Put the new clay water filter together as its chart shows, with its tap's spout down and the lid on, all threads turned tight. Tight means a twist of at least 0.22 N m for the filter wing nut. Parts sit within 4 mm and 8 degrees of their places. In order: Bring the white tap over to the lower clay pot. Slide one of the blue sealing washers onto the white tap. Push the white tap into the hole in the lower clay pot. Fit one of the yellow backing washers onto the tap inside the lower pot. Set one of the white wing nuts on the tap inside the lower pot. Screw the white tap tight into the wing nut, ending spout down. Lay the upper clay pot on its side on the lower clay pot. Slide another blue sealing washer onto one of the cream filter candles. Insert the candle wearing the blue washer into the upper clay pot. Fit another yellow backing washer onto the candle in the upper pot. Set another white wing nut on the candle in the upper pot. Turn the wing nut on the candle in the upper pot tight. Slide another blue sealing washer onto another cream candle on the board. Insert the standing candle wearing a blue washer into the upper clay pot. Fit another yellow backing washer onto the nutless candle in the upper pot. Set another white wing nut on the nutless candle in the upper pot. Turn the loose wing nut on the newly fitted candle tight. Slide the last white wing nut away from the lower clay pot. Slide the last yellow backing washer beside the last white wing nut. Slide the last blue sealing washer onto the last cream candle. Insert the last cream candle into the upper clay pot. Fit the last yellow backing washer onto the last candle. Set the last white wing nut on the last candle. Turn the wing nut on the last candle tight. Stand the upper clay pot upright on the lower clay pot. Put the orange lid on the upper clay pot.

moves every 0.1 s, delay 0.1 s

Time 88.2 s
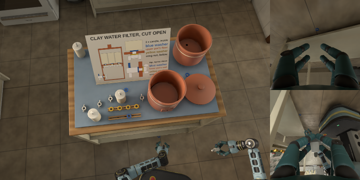C571 R646871264431572488514497401000t519495630i519508630m481518631r481482631e681828194 L555927275510586549402500521027t518522631i519478631m481478631r481522631e479868220

R500528500e500529501 L500528499e500529500
R500528500e500529501 L499528499e500529500
R500529500e499530501 L499530499e500529500
R499528500e499530501 L499529500e500528500
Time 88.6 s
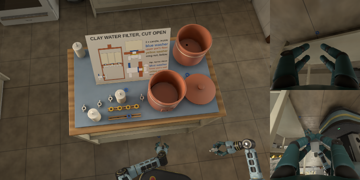C571 R646880264431572488514497401000t519495630i519508630m481518631r481482631e681837194 L555936275510586549402500521027t518522631i519478631m481478631r481522631e479877220

R499527500e500529500 L500528500e500528501
R499527499e500528500 L500527500e500528501
R500528499t500501499e500528500 L500528500e500528500
R500526499e500528500 L500527500e500528500
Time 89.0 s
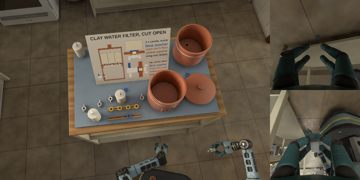C571 R646889264431572488514497401000t519495630i519508630m481518631r481482631e681846194 L555945275510586549402500521027t518522631i519478631m481478631r481522631e479886220

R500527500e500528501 L500527500e500528500
R499526500t500502500e500528501 L500526500e500528500
R499524500e500527501 L500524500e500528500
R499520500e500526500 L500520500e499526501
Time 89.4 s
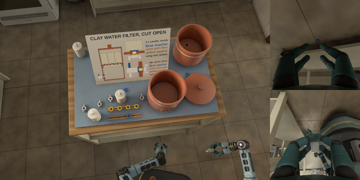C571 R646898264431572488514497401000t519494630i519507630m481518631r481482631e681855194 L555954275510586549402500521027t518522631i519478631m481478631r481522631e479895220

R500514500e500520500 L500515500e499520501
R500509500 L500509500e499513501
hold
hold
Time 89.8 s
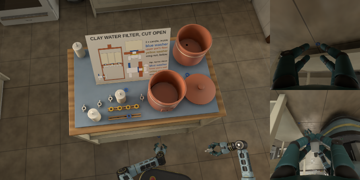C571 R646904264431572488514497401000t519494631i519507630m481518631r481482631e681862194 L555960275511586549402500521027t518522631i519478631m481478631r481522631e479903220

L499501500
hold
hold
Lt500511501i500492501
Lt500514502
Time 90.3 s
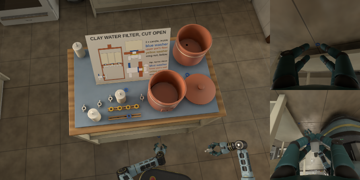C571 R646904264431572488514497401000t519494631i519507630m481518631r481482631e681862194 L555960275510586549402500521028t518522631i519478631m481478631r481522631e479903220

Lt500514502i500492501
Lt500514501i500492501
Lt500514500i500492501
Lt500514499i500492501
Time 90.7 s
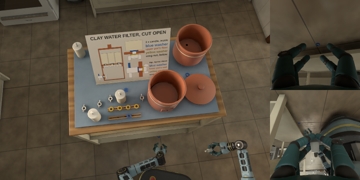C571 R646905264431572488514497401000t519494631i519507630m481518631r481482631e681862194 L555960275510586549402500521057t518541633i519468632m481478631r481522631e479903220

Lt500514498i500492500
Lt500514497i500492500
Lt500514497i500492500
Lt500514496i500492500
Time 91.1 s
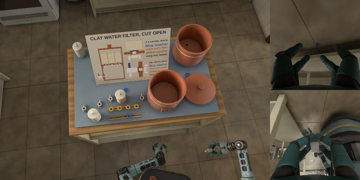C571 R646905264431572488514497401000t519494631i519507630m481518631r481482631e681863194 L555960275510586549402500521084t518559631i519459633m481478631r481522631e479903220

Lt500512496i500492499
Lt500510496i500492499
Lt500508497i500492499
Lt500507497i500492499
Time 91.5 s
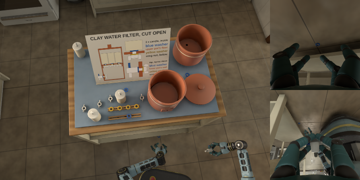C571 R646905264431572488514497401000t519494631i519507630m481518631r481482631e681863194 L555960275510586549402500521108t518574626i519450632m481478631r481522631e479903220

Lt500506497i500492498
Lt500506497i500492498
L501500500t500505497i500492498
Lt500504498i500492498
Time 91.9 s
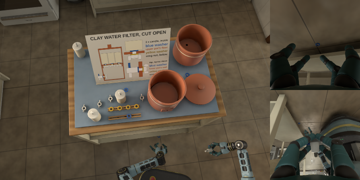C571 R646905264431572488514497401000t519494631i519507630m481518631r481482631e681863194 L555960275510586549402500521112t518582622i519440630m481478631r481522631e479903220

Li500492497
Lt500501499i500492497
L500499501
Li500496499
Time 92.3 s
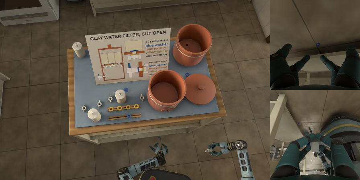C571 R646905264431572488514497401000t519494631i519507630m481518631r481482631e681863194 L555960275510586549402500521112t518585621i519431628m481478631r481522631e479903220

Li500497499
L500501502499498500500i500497499
Rt500503499 L501504506497496500500i500497499
L503509514494491500500i500497499
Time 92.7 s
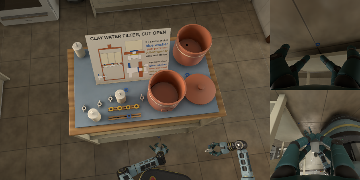C571 R646905264431572488514497401000t519494631i519507630m481518631r481482631e681863194 L555960275510587549402500520112t518585620i519428626m481478631r481522631e479903220

L505514523491485500500i500497499
Rt500502499 L506519529489481500500i500497499
L505524531488480500500i500497499
L505525528490484500500i500497499
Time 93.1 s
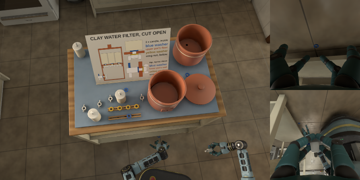C571 R646905264431572488514497401000t519495630i519508630m481518631r481482631e681863194 L557965282502591541400501504112t518585620i519424625m481478631r481522631e487904223

L503525522494489500500i500497499
L501521515497494500500i500497498
L500516508i500496498
L500510504
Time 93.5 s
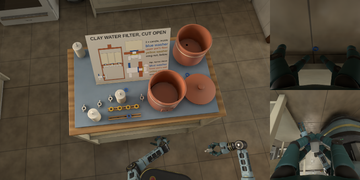C571 R646905264431572488514497401000t519495630i519508630m481518631r481482631e681862194 L557973289497594534400500492112t518585620i519420624m481478631r481522631e497904228

L500505502
Li500497498
Li500497498
Li500497498
hold
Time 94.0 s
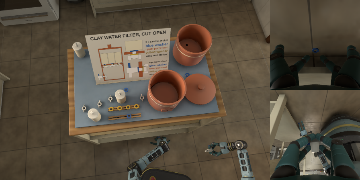C571 R646905264431572488514497401000t519495630i519508630m481518631r481482631e681862194 L557975290497594534400500491112t518585620i519416621m481478631r481522631e499904228

L499501500
L499505501499500500500
L498510502498500500500
L499514504497500500500
L499517505
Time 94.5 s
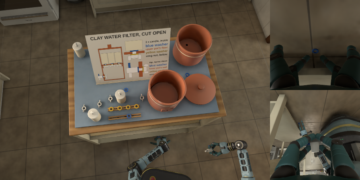C571 R646905264431572488514497401000t519495630i519508630m481518631r481482631e681862194 L557977290497594533400500491112t518585620i519415620m481478631r481522631e499904229

L499515505498500500500
L499512504
hold
L500503501
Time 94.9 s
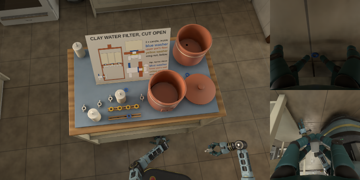C571 R646905264431572488514497401000t519495630i519508630m481518631r481482631e681862194 L557982292497595531400499491112t518585620i519415620m481478631r481522631e502903230

hold
hold
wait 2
L500500501
Rt500501499
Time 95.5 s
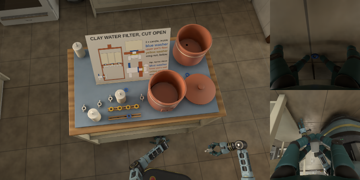C571 R646905264431572488514497401000t519495630i519508630m481518631r481482631e681862194 L557983292497595531400500491112t518585620i519415620m481478631r481522631e503903230

L500501502
L500501502
L500502502
L499502502
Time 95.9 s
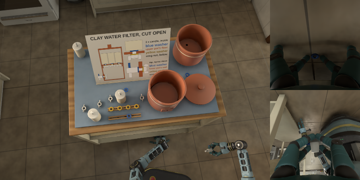C571 R646905264431572488514497401000t519494630i519507630m481518631r481482631e681862194 L557983293497595531400500491112t518585620i519415620m481478631r481522631e503903231

L499502502
L499502503
Rt500502499 L500500499
hold
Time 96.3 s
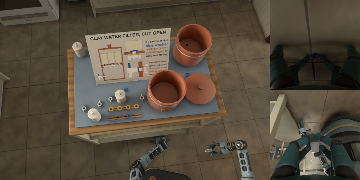C571 R646905264431572488514497401000t519494630i519507630m481518631r481482631e681862194 L557983293497595531400500491112t518585620i519415620m481479631r481522631e504903231

hold
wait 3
L499500500m500499500r500496501
Lr500492498
Lm500503501
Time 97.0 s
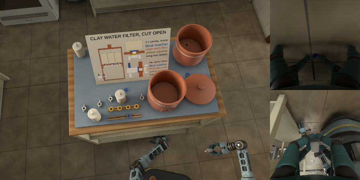C571 R646905264431572488514497401000t519494630i519507630m481518631r481482631e681862194 L557983293497595531400500491112t518585620i519415620m481478631r481521632e504903231

Lm500503499r500496499
Lm500500499r500493498
Lm500504500r500493497
Lm500505500r500493497
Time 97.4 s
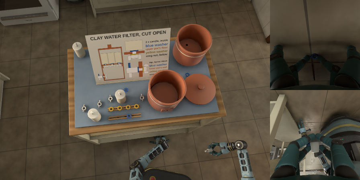C571 R646905264431572488514497401000t519494630i519507630m481518631r481482631e681863194 L557983293497595531400500491112t518585620i519415620m481479631r481513629e503903231

Lr500493497
Lr500493497
Lr500493497
Lr500493497
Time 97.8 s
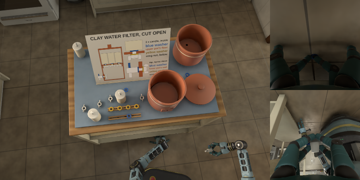C571 R646905264431572488514497401000t519494630i519507630m481518631r481482631e681862194 L557983293497595531400500491112t518585620i519415620m481483631r481505626e503903231

Lr500493496
Lr500493496
Rt500503499 Lr500494496
Lm500498500r500503503
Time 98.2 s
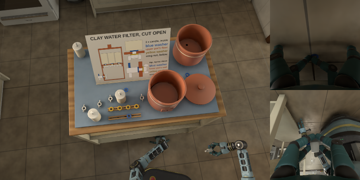C571 R646905264431572488514497401000t519494630i519507630m481518631r481482631e681862194 L557983293497595531400500491112t518585620i519415620m481483631r481497621e503903231

Lm500497500r500507504
Lm500496500
Lm500495500r500507503
Lr500507503
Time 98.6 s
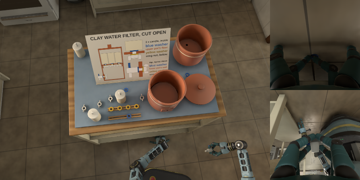C571 R646905264431572488514497401000t519495630i519508630m481518631r481482631e681862194 L557983293497595531400500491112t518585620i519415620m481481631r481502625e503903231

Lm500497501r500507503
Lm500500501r500507503
Lm500503501r500507503
Lr500507503
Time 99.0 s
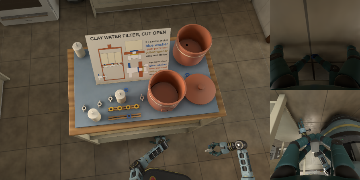C571 R646905264431572488514497401000t519495630i519508630m481518631r481482631e681862194 L557983293497595531400500491112t518585620i519415620m481479631r481508627e503903231

Lm500503500r500507503
Lr500508503
Rt500502499 Lm500500499
Lr500508502
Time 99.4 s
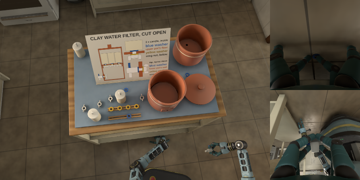C571 R646905264431572488514497401000t519495630i519508630m481518631r481482631e681862194 L557983293497595531400500491112t518585620i519415620m481482631r481512629e503903231

hold
Lr500508502
Lr500508502
L500499499r500508502
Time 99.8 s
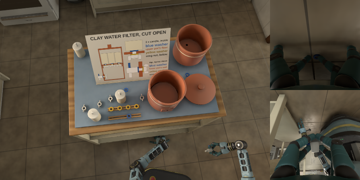C571 R646905264431572488514497401000t519495630i519508630m481518631r481482631e681863194 L557983293497595531400499491112t518585620i519415620m481482631r481517629e503903231

L500497499r500504501
L500495499m500499501r500500501
L500495499500501499500r500498500
hold
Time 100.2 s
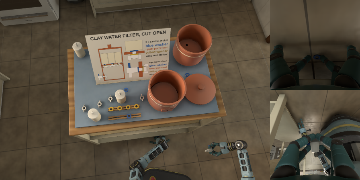C571 R646905264431572488514497401000t519495630i519508630m481518631r481482631e681863194 L557983293497595531400500491112t518585620i519415620m481481631r481522631e503903231

Lr500498500
hold
hold
Li500495496
Lt500507495i500494496
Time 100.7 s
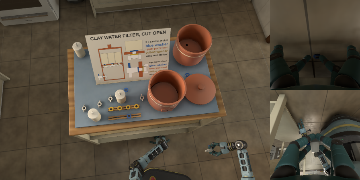C571 R646905264431572488514497401000t519495630i519508630m481518631r481482631e681862194 L557982293498595531400500492112t518585620i519414620m481481631r481520631e502903230

Li500495496
Li500497497
Li500498498
Li500498498
Li500498498
Li500499499
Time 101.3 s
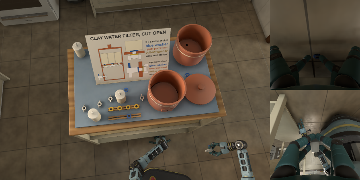C571 R646905264431572488514497401000t519495630i519508630m481518631r481482631e681862194 L557982293498595531400500492112t518592615i519407615m481481631r481520631e502903230

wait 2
L498500501502500500500
L496500503504500500500
L494501504506500501500
L494501505506500500500
Rt500501499 L496503504
